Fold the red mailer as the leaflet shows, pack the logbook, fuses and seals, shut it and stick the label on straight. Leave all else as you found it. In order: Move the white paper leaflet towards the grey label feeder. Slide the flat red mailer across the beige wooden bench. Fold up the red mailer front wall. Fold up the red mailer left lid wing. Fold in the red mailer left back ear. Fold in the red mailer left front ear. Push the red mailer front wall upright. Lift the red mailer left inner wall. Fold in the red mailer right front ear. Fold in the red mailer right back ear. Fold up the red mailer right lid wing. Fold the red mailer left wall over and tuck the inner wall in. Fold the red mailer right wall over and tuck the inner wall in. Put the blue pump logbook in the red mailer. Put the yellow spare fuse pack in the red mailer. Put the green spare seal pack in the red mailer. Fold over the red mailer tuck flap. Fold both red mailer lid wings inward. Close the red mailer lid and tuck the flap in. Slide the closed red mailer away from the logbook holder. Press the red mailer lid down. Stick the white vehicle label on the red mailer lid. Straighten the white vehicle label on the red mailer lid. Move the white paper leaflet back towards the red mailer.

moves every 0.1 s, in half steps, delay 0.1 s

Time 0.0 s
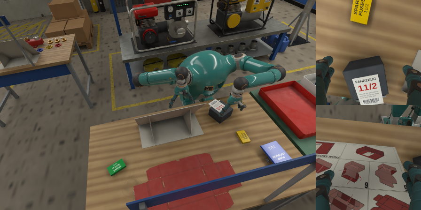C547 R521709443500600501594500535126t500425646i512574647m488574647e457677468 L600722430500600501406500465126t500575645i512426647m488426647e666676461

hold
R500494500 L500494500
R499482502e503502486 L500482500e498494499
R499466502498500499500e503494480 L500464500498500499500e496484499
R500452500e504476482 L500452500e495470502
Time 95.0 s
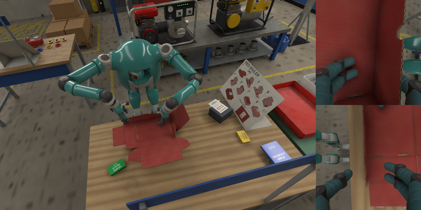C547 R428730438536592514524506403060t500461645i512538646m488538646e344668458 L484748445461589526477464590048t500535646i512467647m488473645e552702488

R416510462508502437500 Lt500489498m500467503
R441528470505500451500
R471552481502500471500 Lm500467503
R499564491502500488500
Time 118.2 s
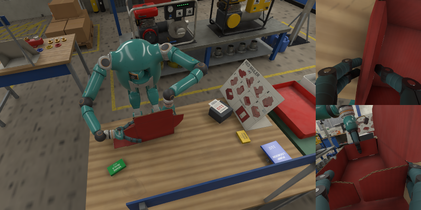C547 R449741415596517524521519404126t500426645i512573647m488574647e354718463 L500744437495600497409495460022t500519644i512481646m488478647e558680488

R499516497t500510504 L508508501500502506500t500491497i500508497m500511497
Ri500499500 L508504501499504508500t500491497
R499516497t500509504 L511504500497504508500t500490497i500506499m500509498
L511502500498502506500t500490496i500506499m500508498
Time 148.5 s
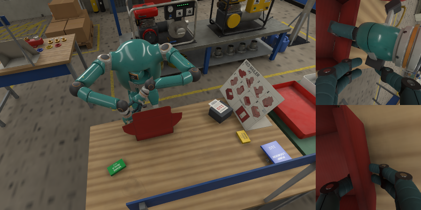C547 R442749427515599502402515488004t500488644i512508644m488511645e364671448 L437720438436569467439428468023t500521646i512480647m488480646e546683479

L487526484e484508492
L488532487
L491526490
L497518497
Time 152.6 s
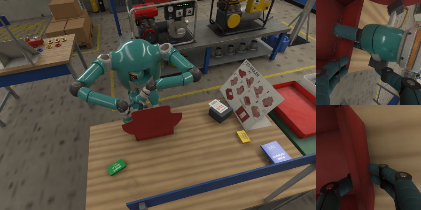C547 R442749427515599502402515489004t500487645i512507644m488509644e364671448 L439721438436569466438427469050t500521646i512455650m488452649e548684481

L549474522i500518497m500522498
Li500509498m500513498
Li500504499m500507499
L498502499
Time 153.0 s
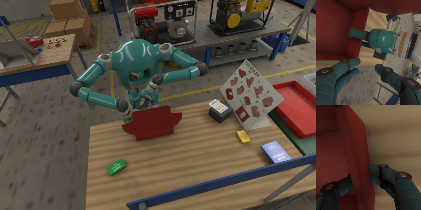C547 R442749427515599502402515489004t500487645i512507644m488509644e364671448 L449715443436569466439427469027t500521646i512478647m488477647e557679487

hold
Li500501500
R499504502
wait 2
Rt500511495i500494498m500495498
Rt500499500i500499500m500499500
Rt500499500i500501500m500501500
Rt500498500i500503500m500503500
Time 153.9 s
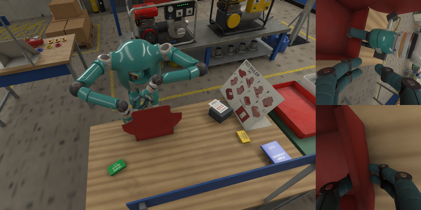C547 R442749427515599502402515489007t500485645i512507644m488510644e363671448 L449715443436569466439427469024t500521646i512480646m488480647e557679487

Rt500497500i500504500m500504500
R502504501t500494500i500510501m500508501
Rt500494500i500510502m500507502
Ri500508502m500506502
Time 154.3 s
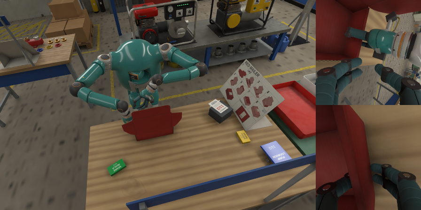C547 R442750427515599502402516488018t500480645i512514644m488516645e364672448 L449715443436569466439427469024t500521646i512480646m488480647e557679487

Ri500505501m500504501
Ri500503501
Rm500502500
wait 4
R500498500
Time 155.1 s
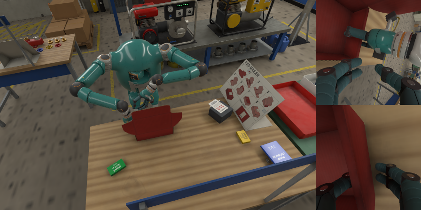C547 R442750427515599502402516488027t500477645i512521646m488521646e364672448 L449715443436569466439427469024t500521646i512480646m488480647e557679487

hold
hold
hold
R496474488t500498500i500503500m500503500
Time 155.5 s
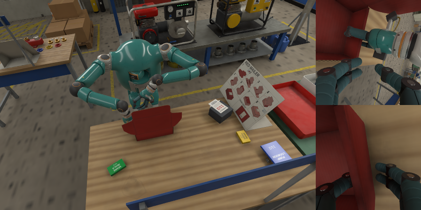C547 R442750427515599502402516488027t500477645i512521646m488521646e364671448 L449715443436569466439427469024t500521646i512480646m488480647e557679487

R494446476
R494420466500498500500t500498500
R492408463500494500500
R492404469498474499500
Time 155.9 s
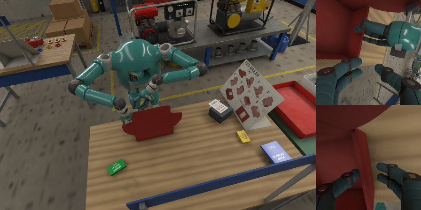C547 R441737421515599502402515487031t500475645i512524647m488524646e363668449 L449715443436569466439427469024t500521646i512480646m488480647e557679487

R494410481496452499500e502466505
R495420492494438498500e502470505
R494428498494432498500e502474505
R496432500494430498500e502478505
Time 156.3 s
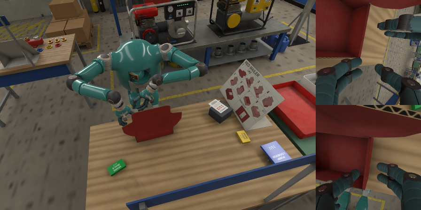C547 R440718417516599504413516453032t500475645i512524647m488524646e363660450 L449715443436569466439427469024t500521646i512480646m488480647e557679487

R496434500492430497500e508482501
R494432500492430497500e510478502
R494432500492430497500
R496430499493430495500
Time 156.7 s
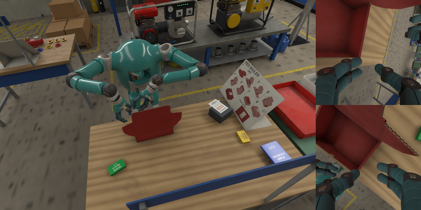C547 R438704417515599507448514416032t500475645i512524647m488524646e364656451 L449715443436569466439427469024t500521646i512480646m488480647e557679487

R496434500495430496500
R494434500493432495500
R494432500493430495500
R494434498493430495500
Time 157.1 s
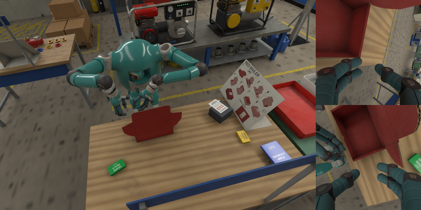C547 R437689416515598510497511401032t500475645i512524647m488524646e368652451 L449715443436569466439427469024t500521646i512480646m488480647e557679487

R494434498494430493500e521472506
R492438497494430493500e519458513
R487446495494432493500e518452515
R480460490495432492500e510464514
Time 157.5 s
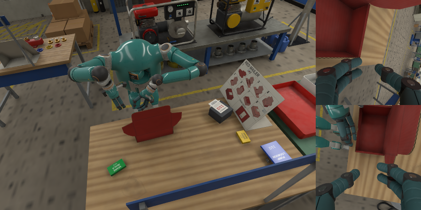C547 R435674416513598514553505415032t500475645i512524647m488524646e373643453 L449715443436569467439427469024t500521646i512480646m488480647e557679487

R473470486493430491500e505474510
R463488480493430491500e500484506
R456498475493432491500e495496502
R451508471493432489500e489502502
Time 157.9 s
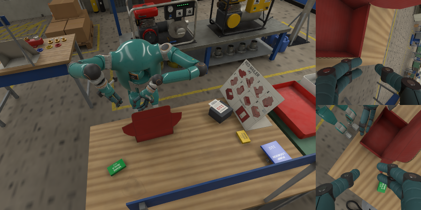C547 R429670412513598516584498446032t500475645i512524647m488524646e374639454 L449715443436569466439427469024t500521646i512480646m488480647e557679487

R448516468495430490500e494504500
R446520467495430490500e495514496
R447522470495434492500e493520495
R466514481496460494500e495512496
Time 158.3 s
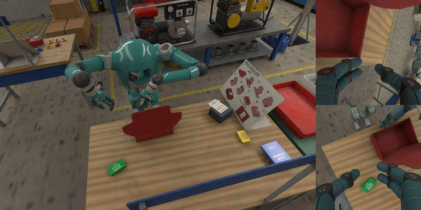C547 R418673405513597519599488494032t500475645i512524647m488524646e372641454 L449715443436569466439427469024t500521646i512480646m488480647e557679487

hold
R500500500
hold
B499500500
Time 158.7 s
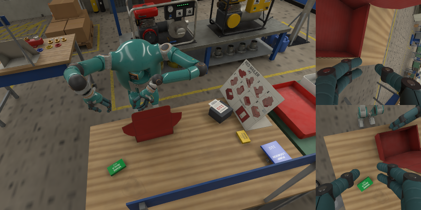C547 R415675404512597520599487506032t500475645i512524647m488524646e371642453 L449715443436569466439427469024t500521646i512480646m488480647e557679487

R500500500500498500500 B491503500
B476507499
R502496507 B463511498
B457513498
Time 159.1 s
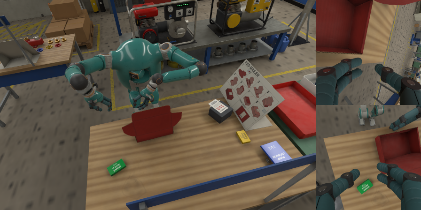C547 R415675412512597520599487506032t500475645i512524647m488524646e372642463 L449715451435569467438427469024t500521646i512480646m488480647e557679496

B461512499
B475507499
hold
hold
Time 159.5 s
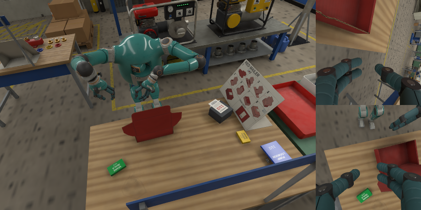C547 R416674427512597519599487506032t500475645i512524647m488524646e373642475 L450714465435568466438427470024t500521646i512480646m488480647e558679507

hold
hold
hold
hold
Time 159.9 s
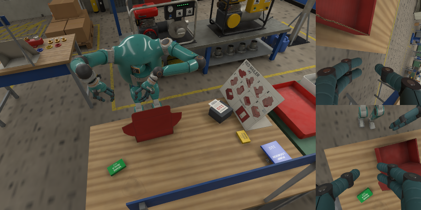C547 R416675424512597520599487506032t500475645i512524647m488524646e373642474 L450715463435569467438427470024t500521646i512480646m488480647e558679507

hold
R520530510493474495500 L536484473516490521500t500502500i500498500m500498500
R540556523486448493500 L570466449532478540500t500504500i500496500m500496500
R549568529483438489500 L591458438539472551500
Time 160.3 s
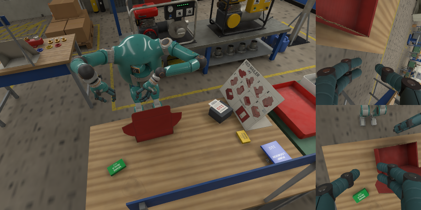C547 R418679426512598518597485519032t500475645i512524647m488524646e371643474 L455713459431565468448424461026t500522646i512479646m488479647e560679509

R549566529485438490500 L587458438537472550500
R547570528485436490500e480528497 L585460438539472551500
R548568526485438490500e484526498 L582460441539474551500
R545570527485438490500e488530493 L584460441537472550500
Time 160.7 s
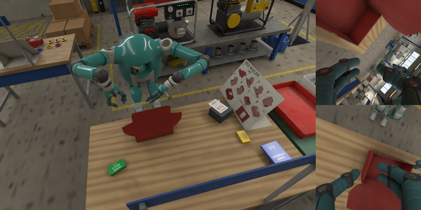C547 R429693433513598512576483563032t500475645i512524647m488524646e365650473 L473703446416545468487428432032t500525646i512476647m488476647e570686520

R547572528485438490500e492532493 L584462441538472548500
R548566526483438487500 L582458441537474550500
R547570528485436490500 L582462441539474551500
R548566526485438490500 L579458442537472550500
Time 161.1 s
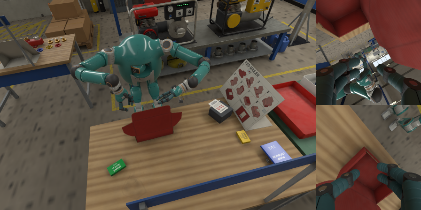C547 R439709439517598507537487592032t500475645i512524647m488524646e364657472 L491694433411523460526452416032t500525646i512476647m488476647e572693524

R547568528485438490500 L581460442538472548500
R545570527485438490500 L581462442538472548500
R544566525485440490500e512536492 L576462445536474547500
R526540516492464493500 L547476466521484529500
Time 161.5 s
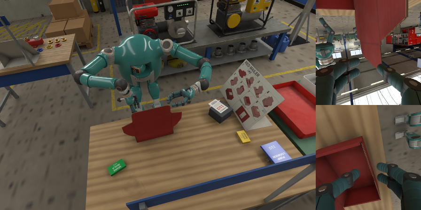C547 R449723445522597505491497600032t500475645i512524647m488524646e366666470 L508685421416504446554491416032t500525646i512476647m488476647e572695525

R509512505497488497500 L515490488507494511500
R500502500
R500498500500500500500 L497500501
hold
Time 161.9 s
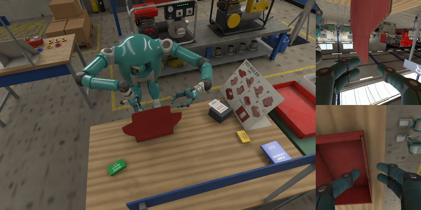C547 R452727447524597505480500598032t500475645i512524647m488524646e367668469 L512682418419500442558502419032t500525646i512476647m488476647e571695524

R500500500
hold
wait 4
R469496508503522503500 L524506509495502473500t500507500i500493500m500493500
R439490514507544505500 L551510519488502446500t500516500i500485500m500484500
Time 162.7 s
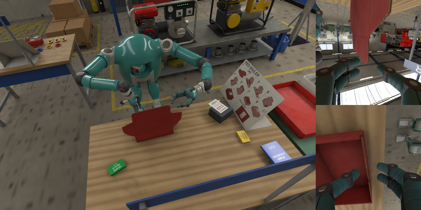C547 R452727447524597505480500598032t500475645i512524647m488524646e367668469 L512683418419500442558501419032t500525646i512476647m488476647e571695524

R425488519509552505500 L561508525483502436500t500522500i500478500m500478500
R427490520510554508500 L559514526484504434500t500525500i500474500m500474500
R427490518510554508500e446478531 L559514524486504435500t500527500i500473500m500474500
R427490518508554507500e446474536 L559514524485504437500t500526499i500477500m500478500
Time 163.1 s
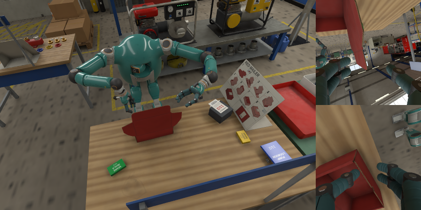C547 R437724450520598502516494599032t500475645i512524647m488524646e355665474 L524686422424529442549469419076t500547646i512454647m488454648e576683529

R427490520508552507500 L559514526485504437500t500516499m500485499
R427490518508552507500 L557512525486506435500t500508499i500490499m500489499
R427494518510552508500 L557518523490510435500t500504499m500494499
R428490516508554507500 L559514524492514435500t500502500
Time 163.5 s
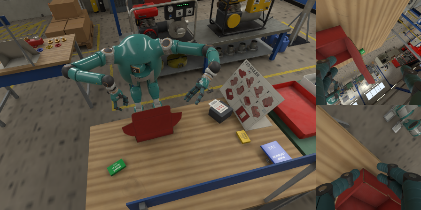C547 R421722454515599501553491584032t500475645i512524647m488524646e343661482 L537690428442555440524441423124t500572646i512431647m488431647e579673535

R427488518506554507500 L559514524498518437500
R427490520504554506500 L559516524501522439500
R427490518504554506500 L560514522507526441500
R427490518504554506500 L560516522511528442500
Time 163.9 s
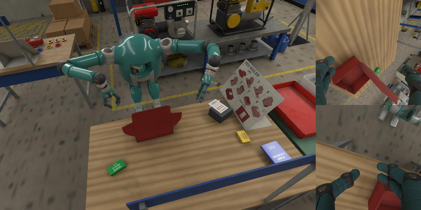C547 R404720458510600500585491552032t500475645i512524647m488524646e330657495 L552694434468577446479438424126t500574645i512428646m488428647e579667537

R427490518502552505500 L556516521515530442500
R429490519502552505500 L554516522515530442500
R429490519504554506500 L554516522514528444500
R427490520504554508500 L557516523514528444500
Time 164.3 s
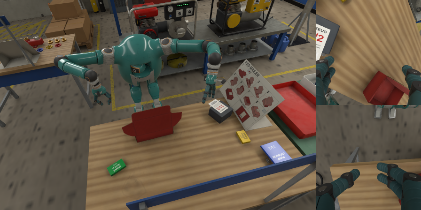C547 R390718461506600499598494519032t500475645i512524647m488524646e324656505 L564697438490590457444459428126t500574645i512428646m488428647e578664535

R427490518502552507500 L556516523514530444500
R432490517502550505500 L554516522516528446500
R457494512503532503500 L533510514511518466500
hold
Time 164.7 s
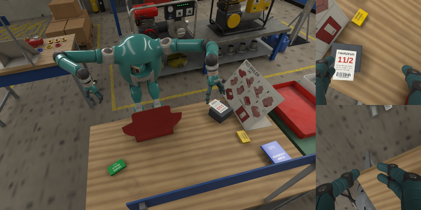C547 R374715465501600500598499480032t500475645i512524647m488524646e318654517 L577701444519592467420495440126t500574645i512428646m488428647e578663535

hold
hold
R500500500
hold
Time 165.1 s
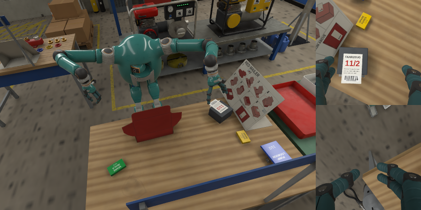C547 R372715466500600501597500475032t500475645i512524647m488524646e318654518 L578701444523592467418501443126t500574646i512428646m488428647e578663535

hold
L498500499
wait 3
B502501499
B505505496
B511511491
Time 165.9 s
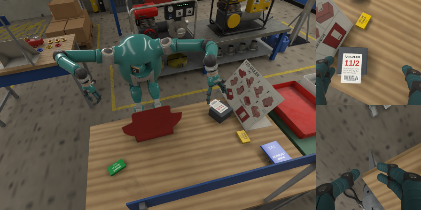C547 R372715466500600501597500475032t500475645i512524647m488524646e318654518 L578701444523592467418500443126t500574646i512428646m488428647e578663535

B517516485
B522521481
L501504496500500500500 B527526477
L501502498 B530529474
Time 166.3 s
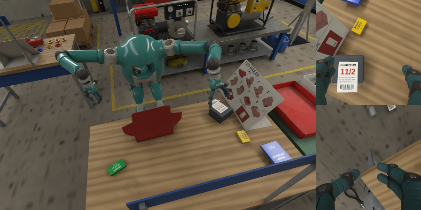C547 R375715463500600500596500472032t500475645i512524647m488524646e323654518 L580701434522592466416500446126t500574646i512428646m488428647e584663524

B533532471
B536534469
B538535468
B538535468
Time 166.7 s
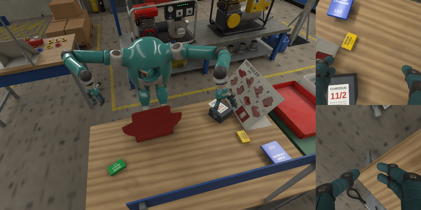C547 R382715458500600500593500464032t500475645i512524647m488524646e335654517 L583701411519591464412500453126t500574646i512428646m488428647e595663501

B537535468
B535533469
B533531472
B530528475
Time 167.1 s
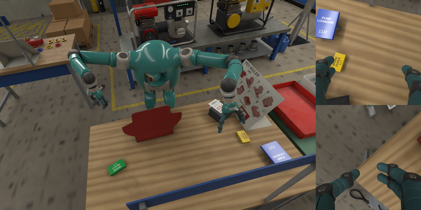C547 R389715451500600500589500455032t500475645i512524647m488524646e347654515 L584701385516592463408500462126t500574646i512428646m488428647e604663474

B525524478
B521520482
B516515486
B510510491
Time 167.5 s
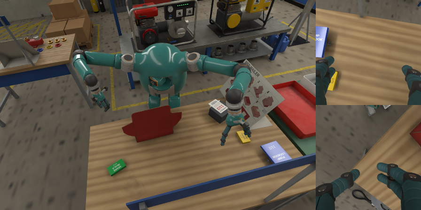C547 R393715446500600501586500449032t500475645i512524647m488524646e356654512 L584701367513592462405500468126t500574646i512428646m488428647e610663454

hold
hold
L499496504
hold
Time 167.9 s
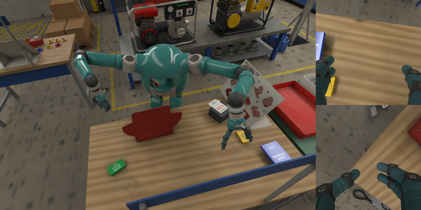C547 R394715445500600500585500448032t500475645i512524647m488524646e358654511 L583701363513591462405500470126t500574646i512428646m488428647e611663450

hold
hold
hold
hold
